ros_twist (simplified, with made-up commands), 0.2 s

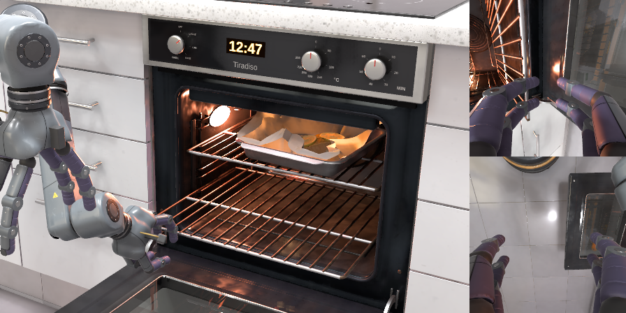R 678 123 783, 0 0 -100, 0 100 0, 151, tips 22 -87 176, 22 87 176, -22 87 176, -22 -87 176. L 569 586 500, 0 79 -61, 0 -61 -79, 31, tips 22 26 176, 22 -25 175, -22 -25 176, -22 26 176. Camera 1398 -568 1234, -45 82 -34, 87 49 1

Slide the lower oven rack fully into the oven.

right_twist: {linear: {x: 0.000, y: 0.001, z: 0.000}, angular: {x: 0.00, y: 0.00, z: 0.00}}
right_gripper: {position: 0.151}
right_thumb: {thumb_x: 0.000, thumb_y: 0.000, thumb_z: 0.000}
right_index: {index_x: 0.000, index_y: 0.000, index_z: 0.000}
right_middle: {middle_x: 0.000, middle_y: 0.000, middle_z: 0.000}
right_ring: {ring_x: 0.000, ring_y: 0.000, ring_z: 0.000}
left_twist: {linear: {x: -0.005, y: 0.182, z: -0.002}, angular: {x: 0.00, y: 0.00, z: 0.00}}
left_gripper: {position: 0.032}
left_thumb: {thumb_x: 0.000, thumb_y: 0.000, thumb_z: 0.000}
left_index: {index_x: 0.000, index_y: 0.000, index_z: 0.000}
left_middle: {middle_x: 0.000, middle_y: 0.000, middle_z: 0.000}
left_ring: {ring_x: 0.000, ring_y: 0.000, ring_z: 0.000}
